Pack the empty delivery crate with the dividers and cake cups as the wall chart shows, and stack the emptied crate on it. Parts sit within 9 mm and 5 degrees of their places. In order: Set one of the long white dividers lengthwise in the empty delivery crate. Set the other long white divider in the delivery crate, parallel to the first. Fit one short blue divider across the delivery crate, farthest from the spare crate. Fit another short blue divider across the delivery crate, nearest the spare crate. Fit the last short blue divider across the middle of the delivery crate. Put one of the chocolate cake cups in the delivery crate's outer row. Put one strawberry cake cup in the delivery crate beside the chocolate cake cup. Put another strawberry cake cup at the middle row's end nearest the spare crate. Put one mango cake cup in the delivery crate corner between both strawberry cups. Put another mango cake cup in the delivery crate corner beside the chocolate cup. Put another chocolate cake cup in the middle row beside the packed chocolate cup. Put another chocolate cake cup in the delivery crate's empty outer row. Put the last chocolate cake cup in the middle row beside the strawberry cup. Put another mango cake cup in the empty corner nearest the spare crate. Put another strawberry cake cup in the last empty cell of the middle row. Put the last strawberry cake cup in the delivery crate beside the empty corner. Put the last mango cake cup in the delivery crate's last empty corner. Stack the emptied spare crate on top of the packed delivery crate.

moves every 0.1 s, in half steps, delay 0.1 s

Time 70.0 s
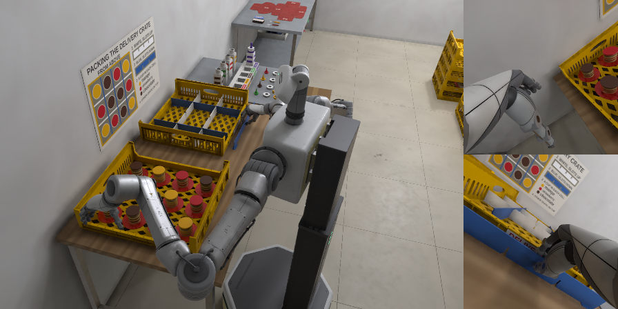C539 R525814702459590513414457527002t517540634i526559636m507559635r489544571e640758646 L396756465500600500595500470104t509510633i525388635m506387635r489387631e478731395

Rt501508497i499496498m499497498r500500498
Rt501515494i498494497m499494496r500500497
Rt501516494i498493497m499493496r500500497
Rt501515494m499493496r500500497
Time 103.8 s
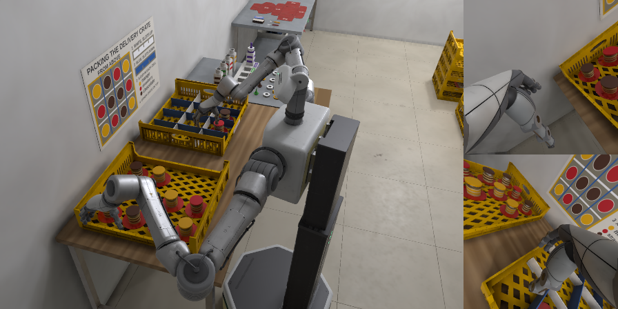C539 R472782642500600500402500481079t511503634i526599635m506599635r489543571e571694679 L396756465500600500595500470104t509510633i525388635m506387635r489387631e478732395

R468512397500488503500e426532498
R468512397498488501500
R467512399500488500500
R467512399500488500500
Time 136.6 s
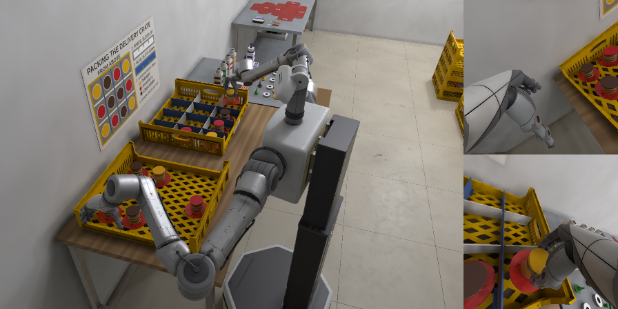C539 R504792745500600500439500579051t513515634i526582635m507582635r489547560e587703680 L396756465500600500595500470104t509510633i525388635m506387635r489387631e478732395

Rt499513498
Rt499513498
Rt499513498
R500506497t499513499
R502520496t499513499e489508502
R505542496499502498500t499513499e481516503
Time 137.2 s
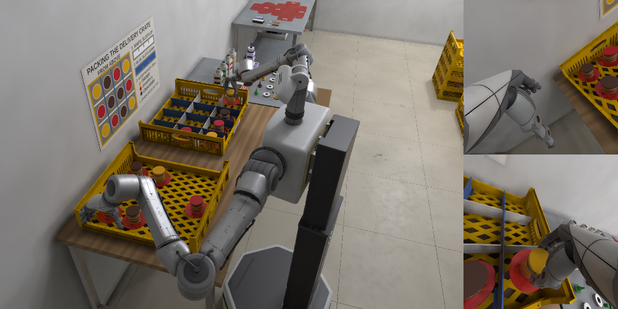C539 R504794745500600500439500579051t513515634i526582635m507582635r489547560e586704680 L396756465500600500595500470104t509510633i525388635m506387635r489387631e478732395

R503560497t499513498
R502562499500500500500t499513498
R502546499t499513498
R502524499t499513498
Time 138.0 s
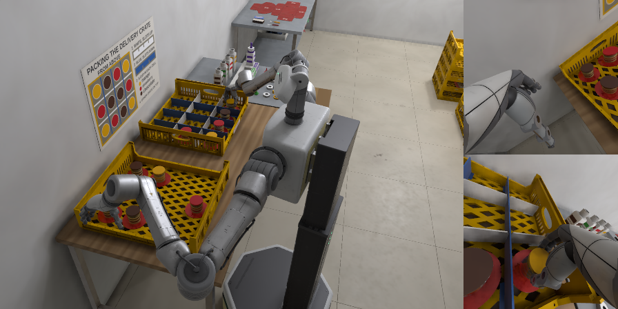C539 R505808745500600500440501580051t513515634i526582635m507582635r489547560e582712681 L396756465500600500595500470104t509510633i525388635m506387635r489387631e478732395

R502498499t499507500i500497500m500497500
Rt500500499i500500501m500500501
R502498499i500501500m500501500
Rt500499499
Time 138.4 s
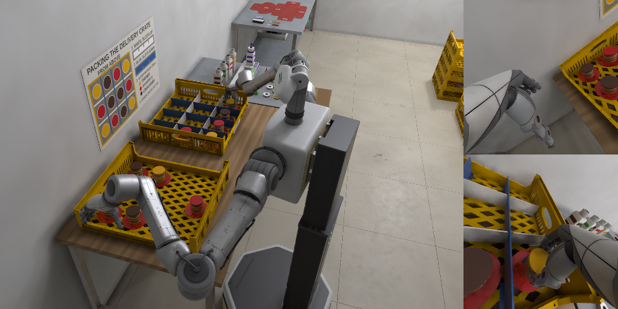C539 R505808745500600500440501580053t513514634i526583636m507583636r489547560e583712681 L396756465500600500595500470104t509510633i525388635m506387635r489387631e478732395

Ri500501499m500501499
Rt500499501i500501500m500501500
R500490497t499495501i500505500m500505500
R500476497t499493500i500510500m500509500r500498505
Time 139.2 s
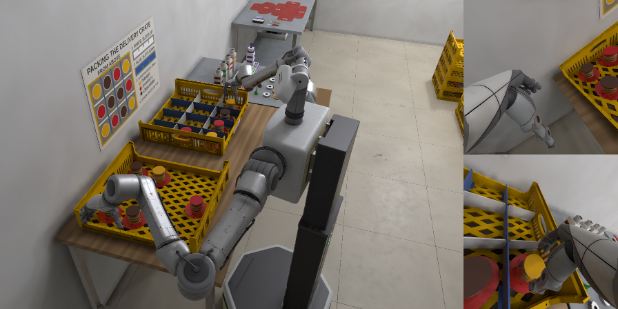C539 R503795743500600500440500580079t511503634i526598636m507598635r489545567e586704680 L396756465500600500595500470104t509510633i525388635m506387635r489387631e478732395

R472416456500500500500r500499504
R470426454r500499502
R477440462e502472496
R485458474e499476496
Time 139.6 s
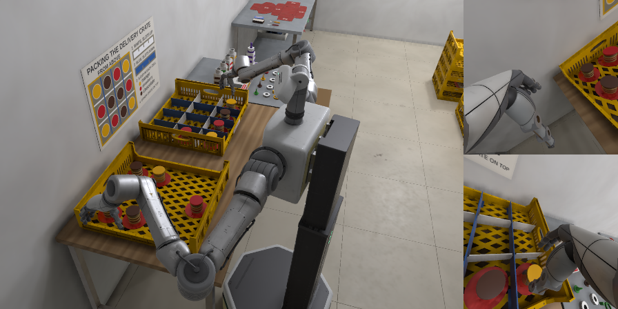C539 R498781735500600500440500580079t511503634i526598636m507599635r489543571e589699679 L396756465500600500595500470104t509510633i525388635m506387635r489387631e478732395

R491476484
R498490494
hold
R502498499
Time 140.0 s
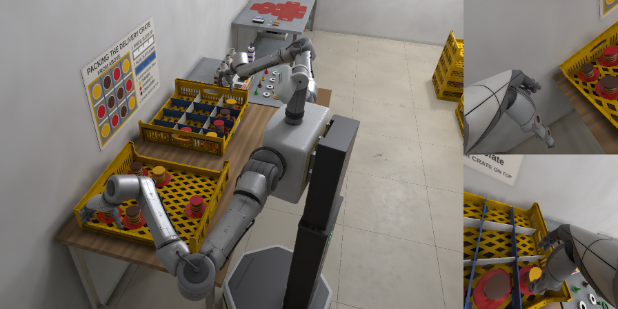C539 R496777733500600500440500580079t511503634i526598636m507599635r489543571e589695678 L396756465500600500595500470104t509510633i525388635m506387635r489387631e478732395

hold
B501499504
B505497516
B510494533
B515492549
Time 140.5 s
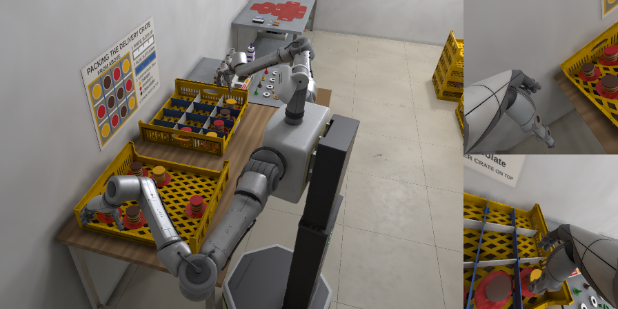C539 R492776732500600500438500579079t511503634i526598636m507599635r489543571e586695679 L397756463500600500596500471104t509510633i525388635m506387635r489387631e480732394

B519490560
B521489566
B521488567
B519489563
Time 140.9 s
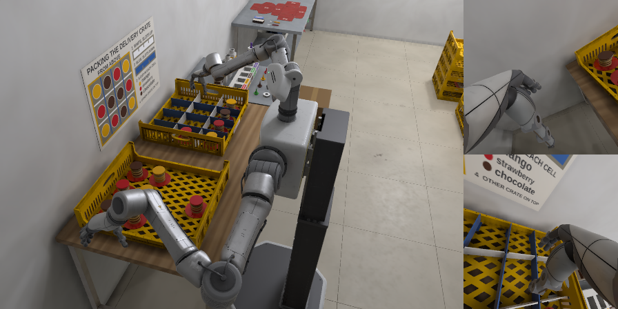C539 R452777723500600500426500567079t511503634i526598636m507599635r489543571e554695687 L403757442500600500599500488104t509510633i525388635m506387635r489387631e498732388

R504496499501500502500 B516491553
B512494540
B507496524
hold
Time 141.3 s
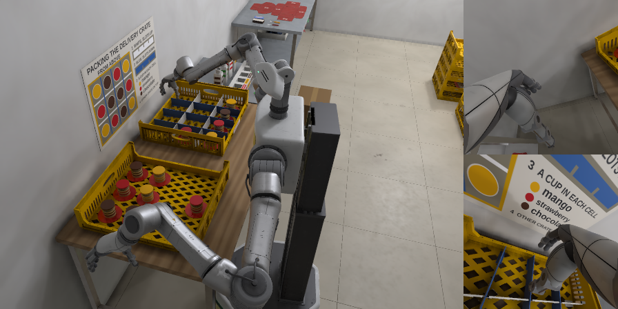C539 R415777708500600500415500553079t511503634i526598636m507599635r489543571e521695689 L414757422500600500600500505104t509510633i525388635m506387635r489387631e518732385

hold
R506498500
hold
hold
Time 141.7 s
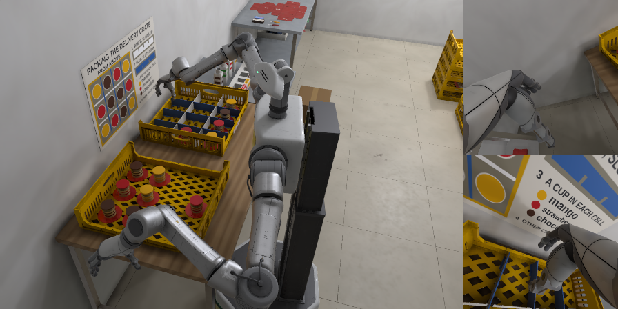C539 R415777707500600500415500553079t511503634i526598636m507599635r489543571e521695689 L416756422500600500600500505104t509510633i525388635m506387635r489387631e518732385

hold
hold
hold
R500500484
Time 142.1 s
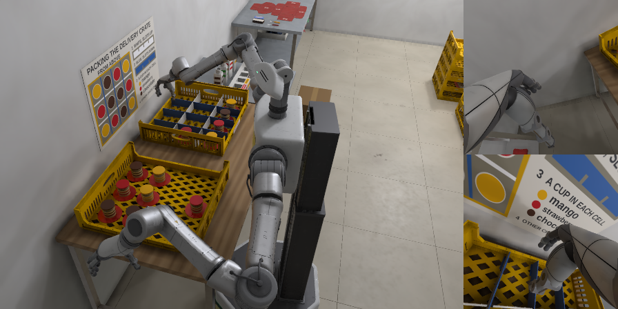C539 R414777707500600500415500553079t511503634i526598636m507599635r489543571e521695689 L415756422500600500600500505104t509510633i525388635m506387635r489387631e518732385

R494502466
R487504440500498500500
R481506418500494500500
R479506404500490500500
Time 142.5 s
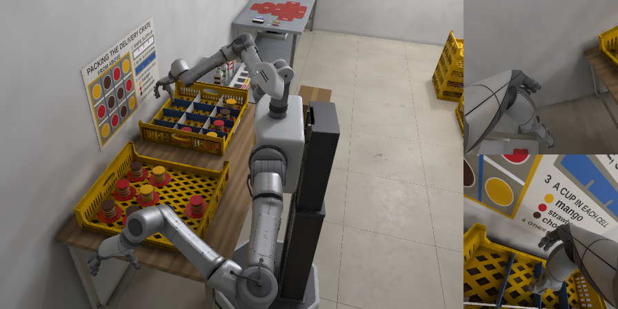C539 R412778698500600500415500552079t511503634i526598636m507599635r489543571e518697689 L415756422500600500600500505104t509510633i525388635m506387635r489387631e518732385

R477506395500488500500
R476508391500484500500e458506489
R476510391500478500500
R476508391500476500500
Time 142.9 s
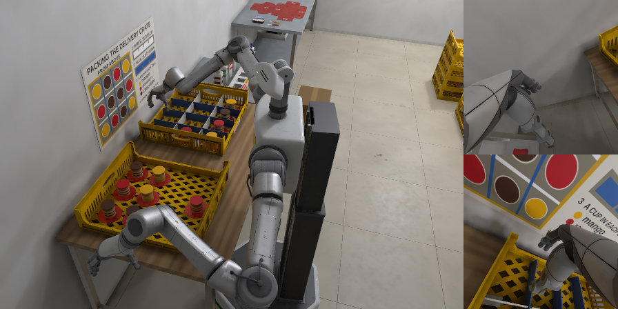C539 R407780675499600501410499543079t511503634i526598636m507599635r489543571e510698687 L415756422500600500600500505104t509510633i525388635m506387635r489387631e518732385

R477508392499476498500
R476508391497474500500
R474510392498474501500e446514478
R474510392498474501500e442510474
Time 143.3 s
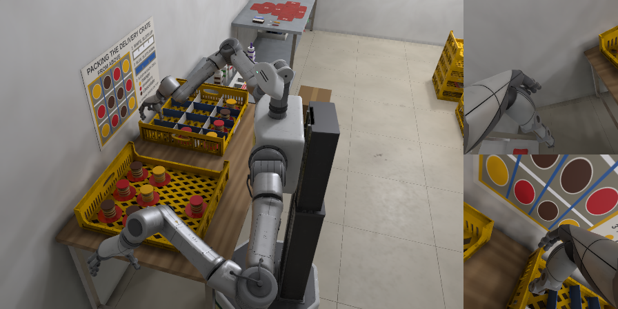C539 R401782652500600500403500525079t511503634i526598636m507599635r489543571e500702683 L415756421500600500600500505104t509510633i525388635m506387635r489387631e518732385

R477508392500474500500
R477508392500474500500
R476506391498474501500
R476508394498474501500
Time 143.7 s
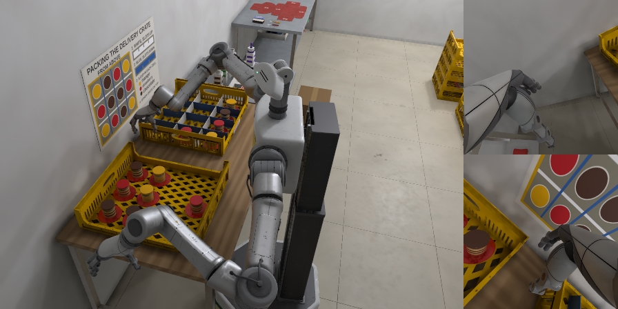C539 R395784628500600501400500506079t511503634i526598636m507599635r489543571e488705677 L415757421500600500600500505104t509510633i525388635m506387635r489387631e518732385

R476508394500474500500e438514456
R476508394500474500500e435508448
R477508392498474501500
R477508392498476501500
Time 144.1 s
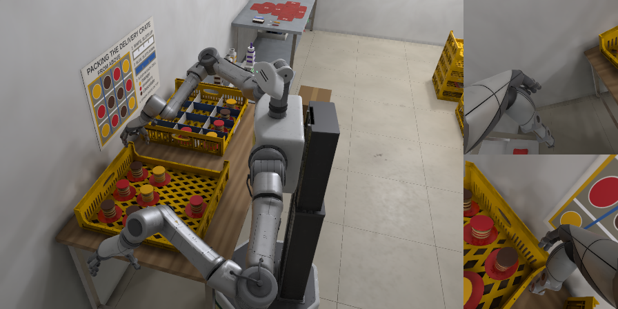C539 R390787605500600501401500487079t511503634i526598636m507599635r489543571e475708666 L415757421500600500600500505104t509510633i525388635m506387635r489387631e518733385

R476504394498476501500
R477508395500474500500e442512434
R477510395500474500500e442504428
R477508392498474501500
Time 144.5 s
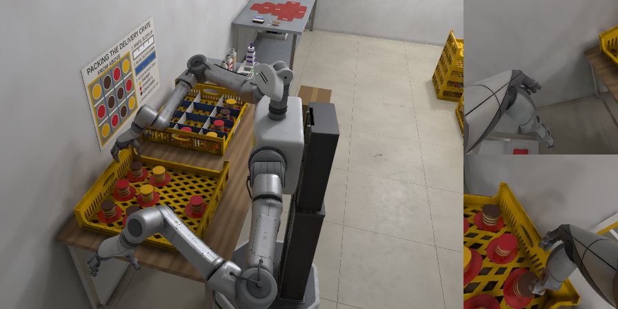C539 R384788581500600501405500468079t511503634i526598636m507599635r489543571e462710652 L415756421500600500600500505104t509510633i525388635m506387635r489387631e518732385

R477508392498476501500
R476508394498476501500
R476506394498478501500e455508409
R476506394498482501500e461504404
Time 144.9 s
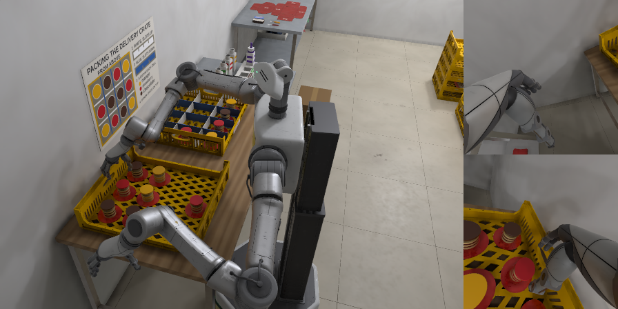C539 R379791558500600500413501451079t511503634i526598636m507599635r489543571e452712634 L415757421500600500600500505104t509510633i525388635m506387635r489387631e518732385

R477508395498486501500
R479512404500490503500
R483516417500494503500
R489522448
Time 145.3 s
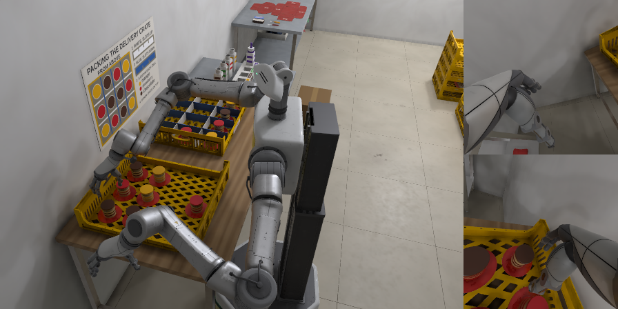C539 R373794536500600501418501443079t511503634i526598636m507599635r489543571e446715615 L415757421500600500600500505104t509510633i525388635m506387635r489387631e518732385

R496526477498500501500
R500518497
hold
R503498503
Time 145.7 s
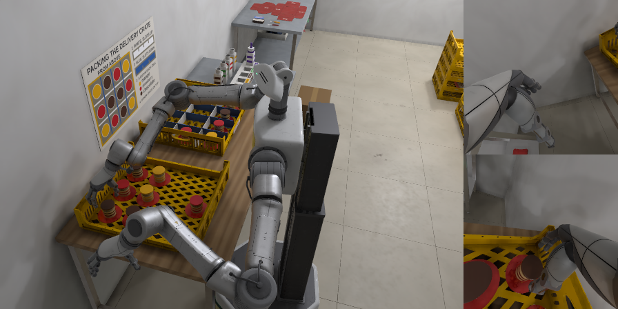C539 R372798530500600500418500442079t511503634i526598636m507599635r489543571e446719611 L415757421500600500600500505104t509510633i525388635m506387635r489387631e517732385

hold
hold
hold
R502498506
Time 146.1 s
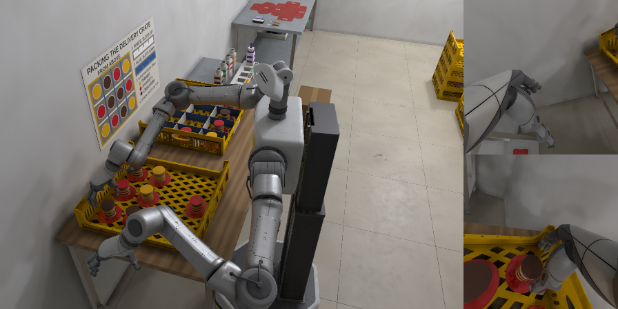C539 R372798530500600500418500443079t511503634i526598636m507599635r489543571e446719611 L415757421500600500600500505104t509510633i525388635m506387635r489387631e518732385

hold
hold
hold
R504508502t500503500i500497500m499496500
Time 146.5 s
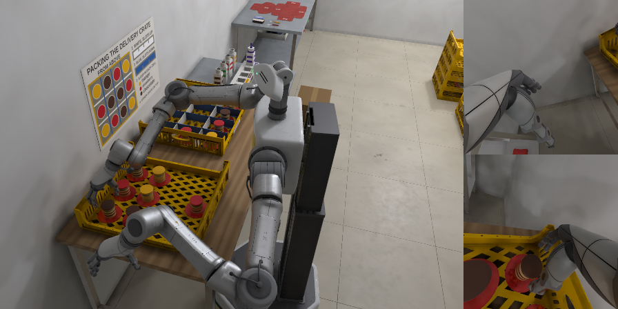C539 R372798531500600500418500443079t511503634i526598636m507599635r489543571e446719612 L415757421500600500600500505104t509510633i525388635m506387635r489387631e518732385

R504520502500498500500t501504500i500495500m499495500
R501534502t501504500m500495500e500518482
R501540502t501504500i500495500m500495500e501526483
R503536500t501504500i500495500m500495500e501526483
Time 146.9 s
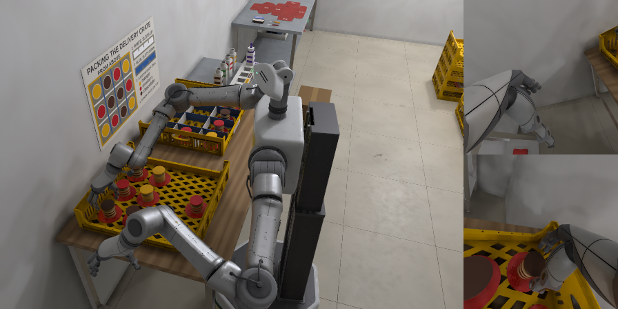C539 R372805531500600500419500442069t512507634i526593636m507593635r489543571e446723610 L415756421500600500600500505104t509510633i525388635m506387635r489387631e518732385

R504528502t501504500i500495500m500495500e502526490
R503510503t501504500i500495500m500495500
Rt501505500i500495500m500495500
Rt501505500i500495500m500495500
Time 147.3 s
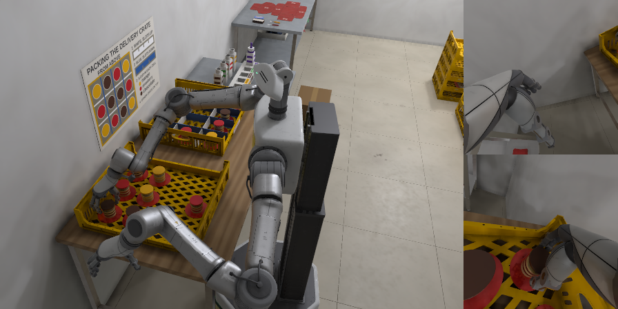C539 R372809531500600500419500442058t512512634i526586636m507587635r489543571e446726610 L415757421500600500600500505104t509510633i525388635m506387635r489387631e518732385

Rt501504500i500495500m500495500
Rt501504500i500495500m500495500
Rt500499500i499500500m500495500
Rt500504500i499498500m500499500
Rt501509499i499497499m500498499r500501497
Rt501514499i500494499m500497499r500500497
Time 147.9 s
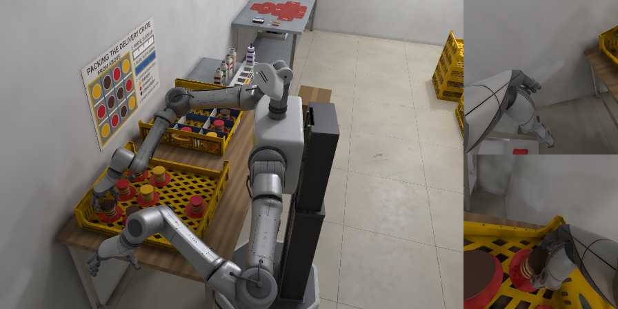C539 R372809531500600500419500442053t513514634i525583636m507582636r489543571e446726610 L415757421500600500600500505104t509510633i525388635m506387635r489387631e518732385

Rt501513499r500500497
R503496500t501513499i499493499m500494499r500500497
R503482500t501512499r500500497
R503464503t501512498r500500497
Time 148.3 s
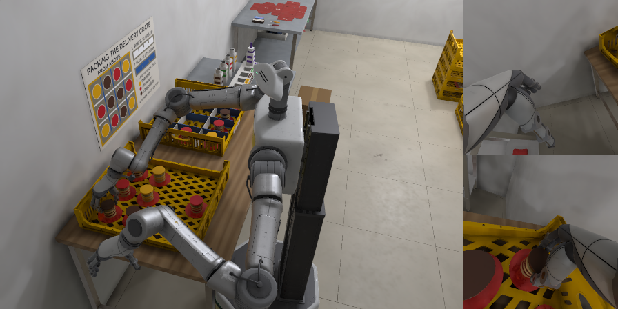C539 R372808531500600500419500442050t513516634i526583635m507583635r489544567e446725610 L415757421500600500600500505104t509510633i525388635m506387635r489387631e518732385

R505438509t501512498r500501497
R510416515500502500500t501512498r500501497
R518404532500504500500t501512499r500501497e502428538
R525408553500506500500t500512499r500501497
